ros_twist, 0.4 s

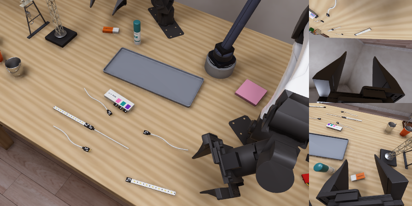R 303 -303 128, 59 55 -59, 78 -58 24, 75. L 291 343 119, 75 -33 -57, 23 94 -24, 75. Camera 505 520 741, -26 -52 -81, -91 42 2

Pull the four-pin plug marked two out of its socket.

right_twist: {linear: {x: 0.007, y: 0.010, z: 0.000}, angular: {x: -0.05, y: 0.03, z: 0.07}}
right_gripper: {position: 0.075}
left_twist: {linear: {x: 0.007, y: -0.014, z: -0.005}, angular: {x: -0.01, y: 0.06, z: -0.08}}
left_gripper: {position: 0.023}
